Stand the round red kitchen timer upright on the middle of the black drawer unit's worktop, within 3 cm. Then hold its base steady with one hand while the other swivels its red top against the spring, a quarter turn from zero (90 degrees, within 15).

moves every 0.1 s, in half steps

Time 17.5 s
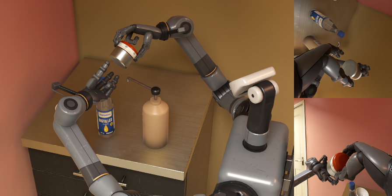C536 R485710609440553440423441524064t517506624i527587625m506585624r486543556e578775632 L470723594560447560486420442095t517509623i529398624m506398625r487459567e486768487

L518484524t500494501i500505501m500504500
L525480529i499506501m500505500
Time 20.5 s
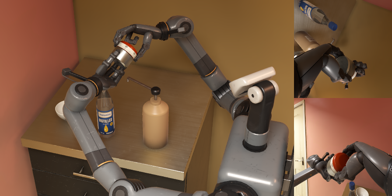C536 R485710609440553440423441524064t517506624i527587625m506585624r486543556e578775632 L478717603560447560486419443064t517496624i527417625m506415624r487459558e488764493

L503500499r500499499
hold
hold
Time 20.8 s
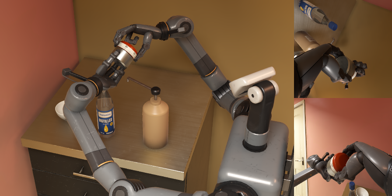C536 R485710609440553440423441524064t517505624i527587625m506585624r486543556e578775632 L478717603560447560486419442064t517496624i527417625m506415624r487458557e488764493

R501498498492506493500
R501498498484514485500
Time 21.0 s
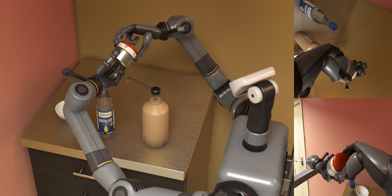C536 R485710609440553440422445529064t515505624i527587625m506585624r486543556e579775633 L478717603560447560485419443064t518496624i527417625m506415624r487458557e488764493

R503500499476524476500
R503500499468530467500
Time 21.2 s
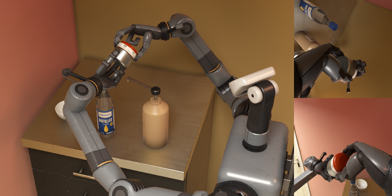C536 R485710609440553440420456541064t514505623i527587625m506585624r486543556e582771634 L478717603560447560485419443064t519496624i527417625m506415624r487458557e488764493

R503500499462534461500t508539493m500481496
R503500499460536460500e525432514
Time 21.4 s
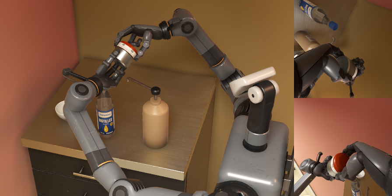C536 R486710609440553440421475556064t515505624i527587625m506585624r486543556e586765636 L478717603560447560485419443064t519496624i527417625m506415624r487458557e488764493

R503500499460536460500
R503500499460536460500 L499498497502498501500t499460493
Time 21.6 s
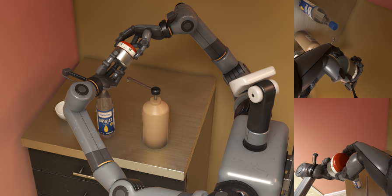C536 R486710609440553440427494568064t516505624i527587625m506585624r486543556e588757637 L478717603560447560485419443064t519496624i527417625m506415624r487458557e488763493

R501500496461536458500
R501498496461536458500
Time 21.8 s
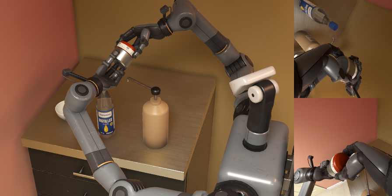C536 R486710608440553440437516576064t516505624i527587625m506585624r486543556e589748638 L478717603560446560485419443064t518496624i527417625m506415624r487458557e488764493

R503498499462536461500e487432496
R503498499462536461500
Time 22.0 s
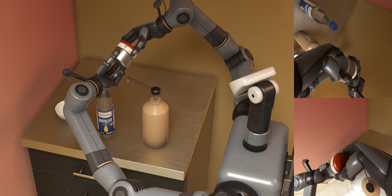C536 R486710608440553440447530580064t516505624i527587625m506585624r486543556e588741637 L478717603560446560485419443064t518496624i527417625m506415624r487458557e488764493

R503498499462534461500
R503498499467532465500
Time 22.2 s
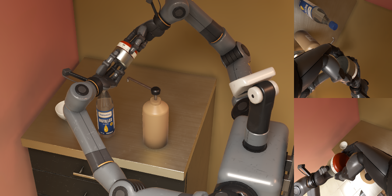C536 R486710608440554440467552579064t516505624i527587625m506585624r486543556e584736636 L478717603560446560485419443064t518496624i527417625m506415624r487458557e488764493

R501498498475524473500
R501498498481516481500t508539493m499481496
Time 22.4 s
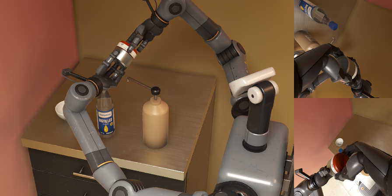C536 R486710608440554441478560577064t516505624i527587625m506585624r486543556e580734636 L478717603560446560485419443064t518496624i527417625m506415624r487458557e488764493

R503498499488510490500
hold
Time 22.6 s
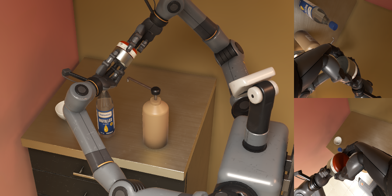C536 R486710608440553441482563575064t517505624i527587625m506585624r486543556e578733636 L478717603560446560485419443064t518496624i527417625m506415624r487458557e488764493

hold
R500500500
hold
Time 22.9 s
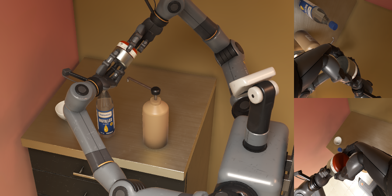C536 R486710608440553441482563575064t517505624i527587625m506585624r486543556e578733636 L478716603560446560485419443064t518496624i527417625m506415624r487458557e488764493

Lt499479499i499511499m500511498
Lt500501500i500501500m500501500
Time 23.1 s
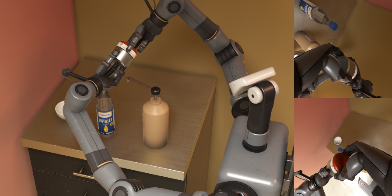C536 R486710608440553441482563575064t517505624i527587625m506585624r486543556e578733636 L478717603560446560485419443064t518496624i527417625m506415624r487458557e488764493

Li500499500m500499500
Lt500501500i500498500m500498500
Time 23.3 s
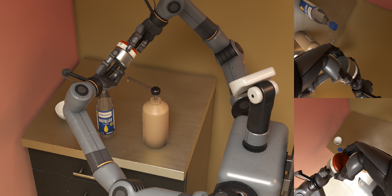C536 R486710608440553440482563575064t518505624i527587625m506585624r486543556e578733636 L478717603560446560485419443066t519498624i527416625m506414624r487458557e488764493

Lt499501500i500498500m500498500
Rt503539493m499482496 Lt499502500i500498500m500497500
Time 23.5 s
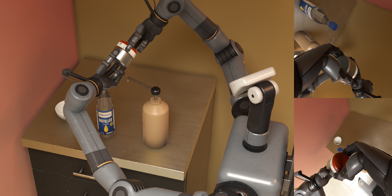C536 R486710608440553441482563575064t520505624i527587625m506585624r486543556e578733636 L478717603560446560485420442070t519499624i527414625m506412624r487458557e488764493

Lt498504500i501493500m500494500r500501504
Lt499502500i501493500m500495500r500501505
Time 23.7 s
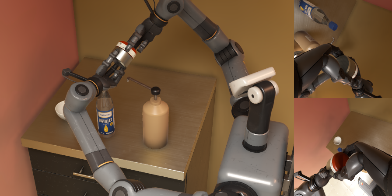C536 R486710608440553441482564575064t520506624i527587625m506585624r486543556e578733636 L478717603560446560485420442074t518501624i527412625m506410624r487458557e487764493

Rt501539493 Lt499499500i500495500m500497500r500501505
Li500499500r500501505
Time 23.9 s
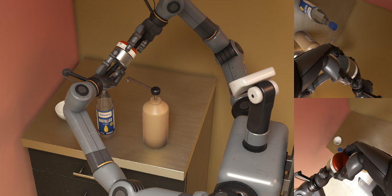C536 R486710608440553441482564575064t520506624i527587625m506585624r486543556e578733636 L478717603560446560486420442078t517502624i528407625m506407624r487459561e487764493

R505496506502498501500 L497504495t499505500i501494500m500493500r500501505
R510492516503498499500 L490510486t500511499i501490500m500488500
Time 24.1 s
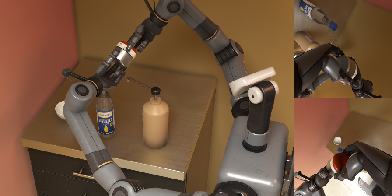C536 R486710608440554441482563575064t518506624i527587625m506585624r486543556e578733636 L477717603560446560486420442079t517501624i528406625m506406625r487460564e487764493

R512494529506496495500 L481518475i501490499m500488500
R510500541513492493500 L472526462m500493500r500500501
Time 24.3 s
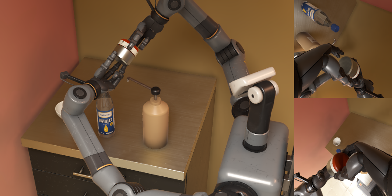C536 R488709612442556441482562576064t518506624i527587625m506585624r486543556e578732636 L475719600560446560486420442096t517510623i529397624m506397625r487460566e487766491

R505508552518490491500e511482497 L467530450i500498499
R501514559523490488500e509480497 L467532437e487522448
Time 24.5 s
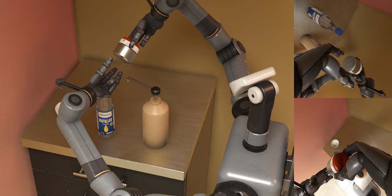C536 R488711617446562443481558580064t518506624i527587625m506585624r486543556e580731635 L472722595559446560486420442096t517511622i529399625m506394625r487460567e486768487

R496522566526488485500 L470530434t500501500
R494530572528486484500 L477524438
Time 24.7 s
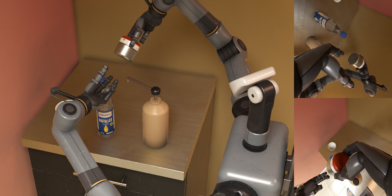C536 R488713625453570447480551584064t518506624i527587625m506585624r486543556e579729635 L468726588559446560486420442096t517511622i529399625m506394625r487460567e485771480

R491538575530484484500 L484518449
R489548576530484484500 L489512461
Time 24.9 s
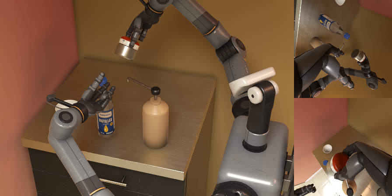C536 R487718633460578452478543588064t518506624i527587625m506585624r486543556e579729635 L466728582559446560486420442096t517512622i529399625m506394625r487460567e485773476

R487554576528486484500 L496506474
R486560571528486484500
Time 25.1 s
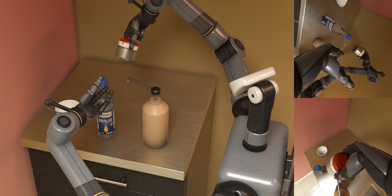C536 R487722640466584457476536590064t518506624i527587625m506585624r486543556e578730635 L466728579559446560486420442096t517512622i529399625m506394625r487460567e485775474

R485568567530486484500t502539493
R484576564531486482500
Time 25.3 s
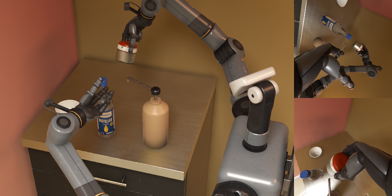C536 R485732649476591467472526592064t518506624i527587625m506585624r486543556e578731635 L466729578560446560486420442096t517512622i529399625m506394625r487460567e485775474

R484582558529486482500
R485588548528486484500
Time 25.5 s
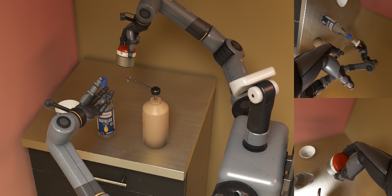C536 R483741656484596476469518593064t517506624i527587625m506585624r486543556e577733635 L466728579560446560486420442096t517512622i529399625m506394625r487460567e485775474

R486594540528486486500
R488596532525488487500
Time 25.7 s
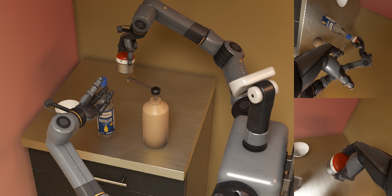C536 R482751662491599486465510593064t517506624i527587625m506585624r486543556e578735636 L466729579560446560486420442096t517512622i529399625m506394625r487460567e485775474

R490598524520490489500
R492600518515492492500e507532504
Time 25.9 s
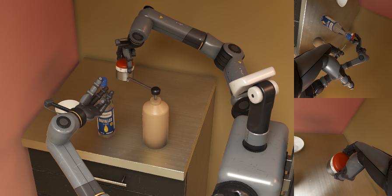C536 R481762665496600493461505592064t517506624i527587625m506585624r486543556e578737636 L466728579560446560486420442096t517512622i529399625m506394625r487460567e485775474

R495600515512494495500
R497594510508496496500
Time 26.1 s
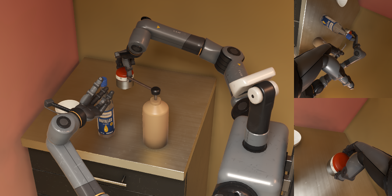C536 R480774667499600498459501591064t517506624i527587625m506585624r486543556e579741637 L466729579560446560486420442096t517512622i529399625m506394625r487460567e485775474

R498584506
R497572501
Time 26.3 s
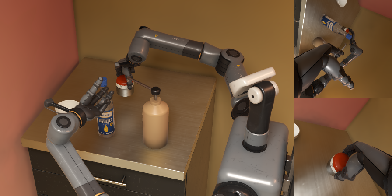C536 R480781668500600499458501591064t517506624i527587625m506585624r486543556e579744637 L466729579560446560486420442096t517512622i529399625m506394625r487460567e485775474

R500560500 L501500498
R500550500
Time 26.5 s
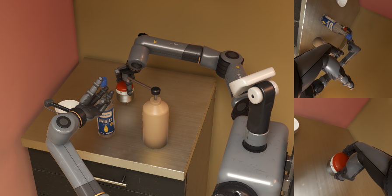C536 R479790668500600499458500591064t517506624i527587625m506585624r486543556e579746637 L466729579560446560486420442096t517512622i529399625m506394625r487460567e485775474

R502540501502500501500t501520499i500490500m500490499
R501528498t499500500i500499500m500499500
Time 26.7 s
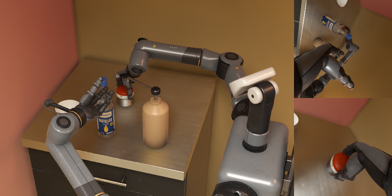C536 R479795668500600500458500591064t517505624i527587625m506585625r486543556e580747637 L466729579560446560486420442096t517512622i529399625m506394625r487460567e485775474

R501516498t500499500i500501500m500501500
R501504498t500499500i500502500m500502500
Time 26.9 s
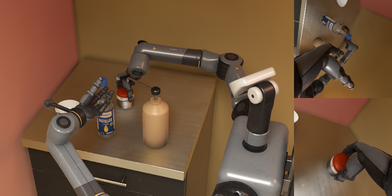C536 R479797668499600500458499591067t517503624i527588625m506586625r486543556e580748637 L466729579560446560486420442096t517512622i529399625m506394625r487460567e485775474

Rt501499500i500502500m500502500
Rt500498500i500503500m500503500
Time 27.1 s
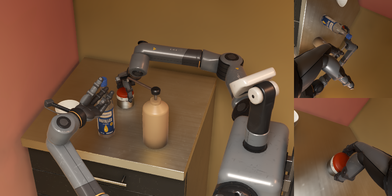C536 R479797668500600500458499591070t517502623i527590625m506588625r486543556e580748637 L466728578560446560486420442096t517512622i529399625m506394625r487460567e485775474

Rt500493500i501508500m500508500r500498504
Rt500490500i501511500m500512500r500497506
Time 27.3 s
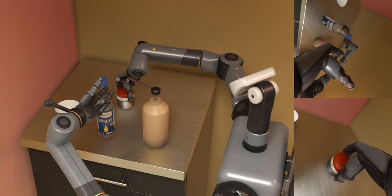C536 R479798668500600500458500591075t517500624i528592625m506590625r486543557e580748637 L466729579560446560486420442096t517512622i529399625m506394625r487460567e485775474

Rt500493500i501508500r500497507
Ri500502500m500505500r500499506
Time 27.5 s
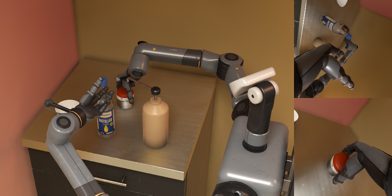C536 R479797668500600500458500591090t517493624i528600625m506598625r487540562e580748637 L466729579560446560486420442096t517512622i529399625m506394625r487460567e485775474

R500498500t500498500i500501500m500504500r500500504
R500486500t500494498i501506499m500508500
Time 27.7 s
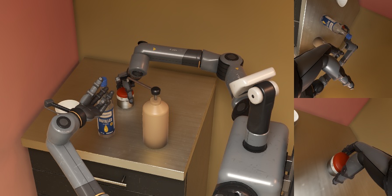C536 R479797668500600500458500591091t517493623i528600625m506600625r487540565e580748637 L466729579560446560486420442096t517512622i529399625m506394625r487460567e485775474

R502470501m500507500
R505452504r500500501
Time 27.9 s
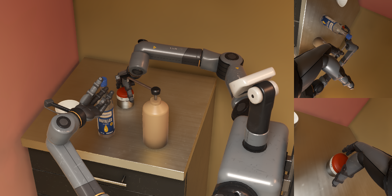C536 R480794668500600500458500591096t517488622i529605624m506606625r487540566e580747637 L466729579560446560486420442096t517512622i529399625m506394625r487460567e485775474

R508438509
R514430515
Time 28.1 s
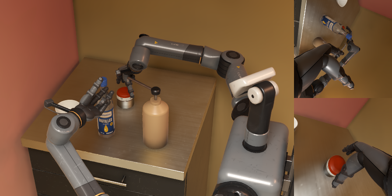C536 R480788669500600500458500591096t517487622i529606623m506607625r487540566e580745637 L466729579560446560486420442096t517512622i529399625m506394625r487460567e485775474

R519428519
R524436524
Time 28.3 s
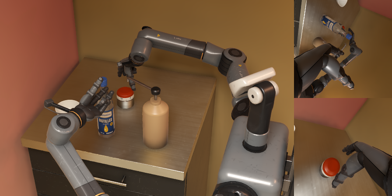C536 R482780671500600500458500591096t517487622i529606623m506607625r487540567e582742637 L466729579560446560486420442096t517512622i529399625m506394625r487460567e485775474

R522446524
R521458521
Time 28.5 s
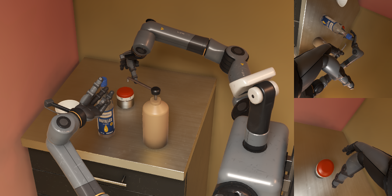C536 R485774674500600500458500591096t517487622i529606623m506607625r487540567e583740637 L466729579560446560486420442096t517512622i529399625m506394625r487460567e485775474

R516468515
R510482509
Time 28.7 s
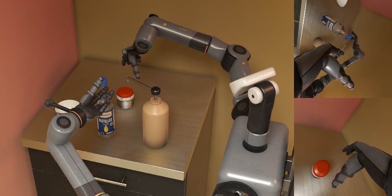C536 R487771675500600500458500591096t517487622i529606623m506607625r487540567e584739637 L466729579560446560486420442096t517512622i529399625m506394625r487460567e485775474

hold
hold
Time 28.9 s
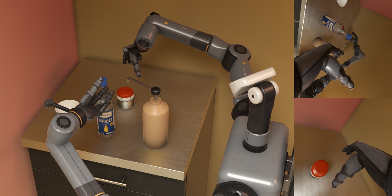C536 R487770676500600500458500591096t517487622i529606623m506607625r487540567e585738637 L466729579560446560486420442096t517512622i529399625m506394625r487460567e485775474

hold
hold
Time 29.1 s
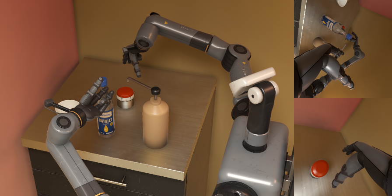C536 R487770676500600500458500591096t517487622i529606623m506607625r487540567e585738637 L466729579560446560486420442096t517512622i529399625m506394625r487460567e485775474

hold
hold
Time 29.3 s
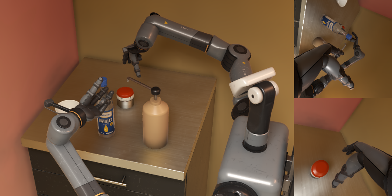C536 R487770676500600500458500591096t517487622i529606623m506607625r487540567e584738637 L466729579560446560486420442096t517512622i529399625m506394625r487460567e485775474

hold
hold
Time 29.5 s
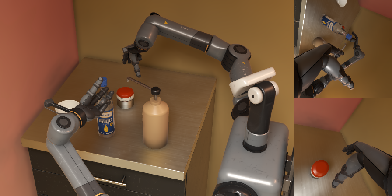C536 R487770676500600500458500591096t517487622i529606623m506607625r487540567e584738637 L466729579560446560486420442096t517512622i529399625m506394625r487460567e485775474

hold
hold
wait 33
done
